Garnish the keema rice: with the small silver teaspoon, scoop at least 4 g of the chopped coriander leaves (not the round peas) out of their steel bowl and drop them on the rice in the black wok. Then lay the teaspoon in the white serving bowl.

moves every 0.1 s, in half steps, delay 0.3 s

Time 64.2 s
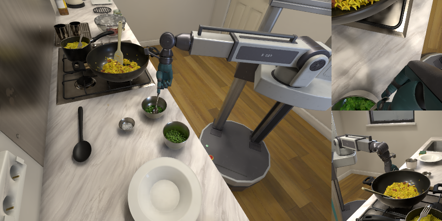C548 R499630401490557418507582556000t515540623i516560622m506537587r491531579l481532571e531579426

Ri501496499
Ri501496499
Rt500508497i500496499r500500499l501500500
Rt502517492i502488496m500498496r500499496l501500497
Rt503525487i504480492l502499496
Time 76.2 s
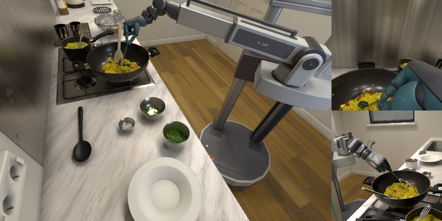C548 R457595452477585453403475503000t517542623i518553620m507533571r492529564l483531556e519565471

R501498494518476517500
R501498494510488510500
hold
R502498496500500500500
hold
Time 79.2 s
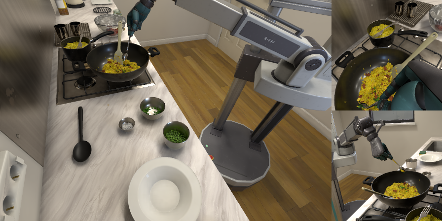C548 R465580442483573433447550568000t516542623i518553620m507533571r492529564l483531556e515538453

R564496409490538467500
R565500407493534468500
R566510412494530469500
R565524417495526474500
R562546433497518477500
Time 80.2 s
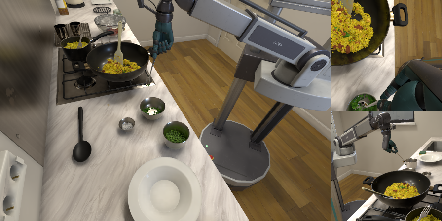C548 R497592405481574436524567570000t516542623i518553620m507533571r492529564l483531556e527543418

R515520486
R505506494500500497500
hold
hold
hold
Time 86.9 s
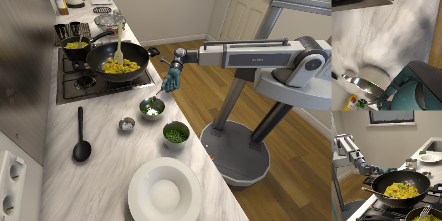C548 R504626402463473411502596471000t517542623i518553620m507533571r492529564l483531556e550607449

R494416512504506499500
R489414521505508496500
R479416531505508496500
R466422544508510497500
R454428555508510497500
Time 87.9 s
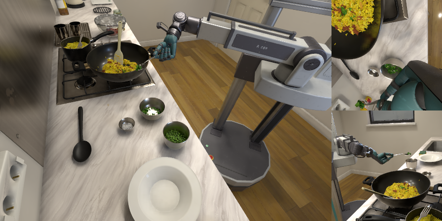C548 R493591419451485414505598480000t517542623i518553620m507533571r492529564l483531556e543573459

R439500572509510496500
R438502570508510494500
R439504569511508494500
R442512562524506492500
R446518551538502491500
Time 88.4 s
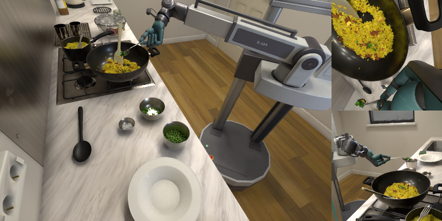C548 R474587441442496418509599488000t517542623i518553620m507533571r492529564l483531556e525564476

R454522535551490501500
R463522518560480512500
R476516505558472524500t504527486
R488506497551464531500
R492500493548460536500
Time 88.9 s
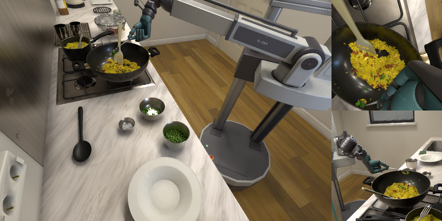C548 R459593456445524420511597521000t517542623i518553620m507533571r492529564l483531556e509558479

R492500493548458539500
R492500493546458538500
R492500493546458538500
R494498492545458539500
R497498492542458538500
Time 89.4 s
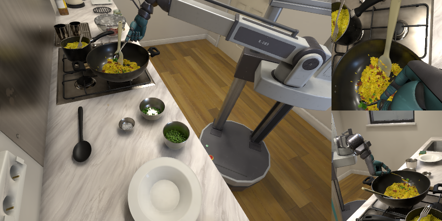C548 R455596457460545420472577557000t516542623i518553620m507533571r492529564l483531556e510557473

R497498492541456537500
R496496491541454537500
R497494490538454536500
R499494488538452536500
R499494488538452536500
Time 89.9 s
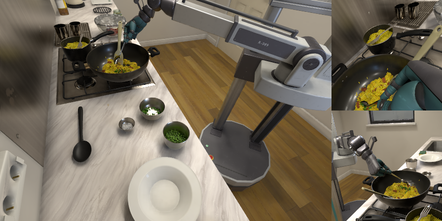C548 R454597456473565429427533559000t516542623i518553620m507533571r492529564l483531556e514561469

R499494488538452536500
R499494488539450538500
R499494488538450536500
R500496490537454535500
R501496492535458533500
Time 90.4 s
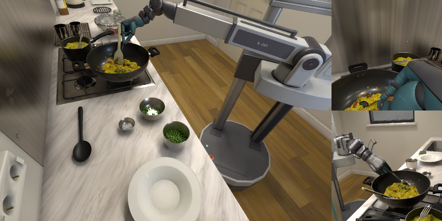C548 R453596454476580445403487523000t516542623i518553620m507533571r492529564l483531556e516565471

R501496492528466527500
R502496493519476518500
R501498494509486508500
hold
hold
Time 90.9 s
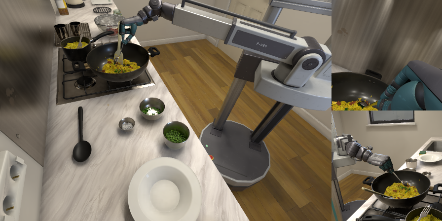C548 R452595453469587462413458474000t516542623i518553620m507533571r492529564l483531556e514567475

hold
hold
hold
R503496498
hold
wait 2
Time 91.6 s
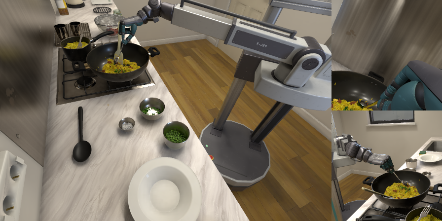C548 R452595453468587463416456467000t516542623i518553620m507533571r492529564l483531556e514567475

R500494497494512492500
R500488497487526483500
R502482496478536474500
R502480496473544468500
R502480496472550463500
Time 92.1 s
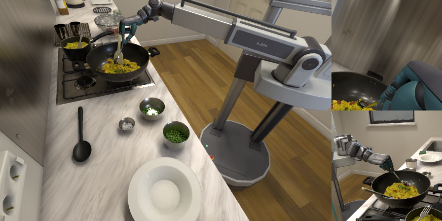C548 R452594453470587462413459474000t516542623i518553620m507533571r492529564l483531556e514566475

R502478496472552463500
R504476495471550462500
R505476494471550462500
R512478486472552463500
R519478478472552463500
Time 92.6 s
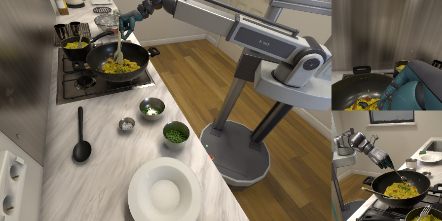C548 R453589452479584451403489523000t516542623i518553620m507533571r492529564l483531556e515557467

R522476473472550461500
R523476470472550461500
R526476468472550461500
R531478461474550459500
R542482446478548461500
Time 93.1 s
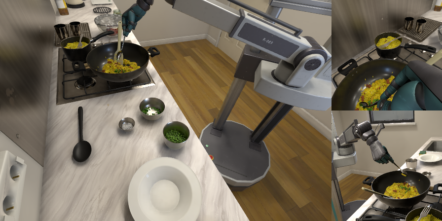C548 R457583447481576438429533562000t516542623i518553620m507533571r492529564l483531556e513545458

R552488430482544463500
R560494417487536467500
R563498411491530472500
R563500411493526475500
R563504414495526476500
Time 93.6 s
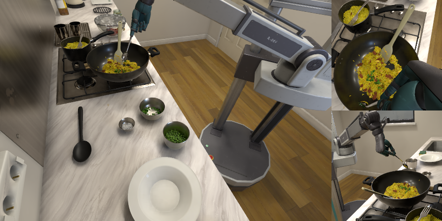C548 R470578431476570433483565574000t516542623i518553620m507533571r492529564l483531556e514534441

R563514417496524475500
R563528424497520477500
R558548438500514480500
R552564450499508483500
R548568458501506484500
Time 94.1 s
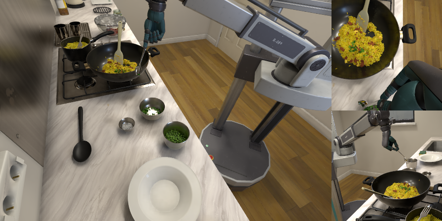C548 R485581412475573436513568572000t516542623i518553620m507533571r492529564l483531556e521533425

R545564463502506486500
R538552471502504489500
R527536479501502492500
R514518489
R504506495500500497500
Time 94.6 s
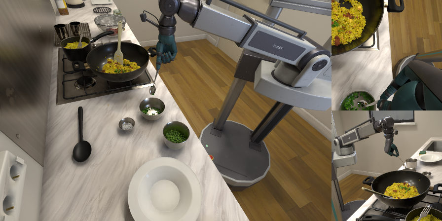C548 R499598400480577439529564571000t516542623i518553620m507533571r492529564l483531556e528546413

hold
hold
hold
hold
hold
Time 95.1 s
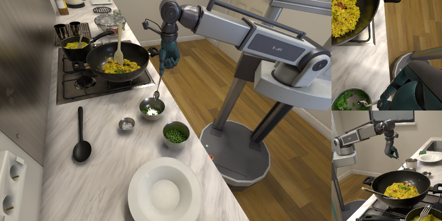C548 R502601399482578440532563571000t516542623i518553620m507533571r492529564l483531556e530551410

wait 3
R499502496502502499500
R491516494505510494500
R481532495510520487500
R479536496512522486500
R485534497509518488500
R492530496505510494500
R498528497
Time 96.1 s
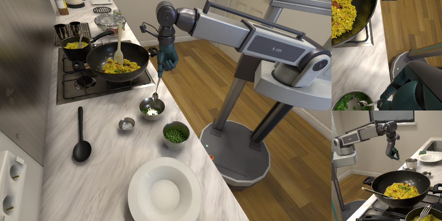C548 R500605398482581444540558571000t516542623i518553620m507533571r492529564l483531556e525553408

R500524497
R500524497498500501500
R498524494492506503500
R494520492486514505500
R492516486483518508500
